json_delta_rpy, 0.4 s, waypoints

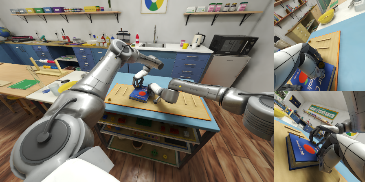R 632 348 41, 23 50 -83, 35 76 55, 0, tips 22 48 87, 18 55 135, 6 47 81, -11 36 72. L 657 468 50, 0 0 -100, 90 -43 0, 30, tips 15 -27 134, 26 -73 135, 7 -74 135, -11 -43 71. Base. Camera 122 55 489, 63 50 -59, 62 -78 0

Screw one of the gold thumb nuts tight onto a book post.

{"right": {"position": {"x": 0.0, "y": 0.8, "z": -10.2}, "rotation": {"roll": -0.6, "pitch": 0.2, "yaw": 0.0}, "thumb": {"thumb_x": 0.3, "thumb_y": 0.0, "thumb_z": -0.1}, "index": {"index_x": 0.7, "index_y": -3.2, "index_z": -1.0}, "middle": {"middle_x": 0.0, "middle_y": 0.0, "middle_z": 0.1}, "ring": {"ring_x": 0.0, "ring_y": -0.1, "ring_z": 0.0}}, "left": {"position": {"x": 3.3, "y": 2.6, "z": -1.5}, "rotation": {"roll": -0.1, "pitch": 0.1, "yaw": -2.5}, "grip": 0.16, "thumb": {"thumb_x": 1.0, "thumb_y": -5.5, "thumb_z": 0.0}, "index": {"index_x": 0.0, "index_y": 7.8, "index_z": 0.0}, "middle": {"middle_x": 0.0, "middle_y": 6.4, "middle_z": 0.0}, "ring": {"ring_x": 0.0, "ring_y": 0.0, "ring_z": 0.1}}}
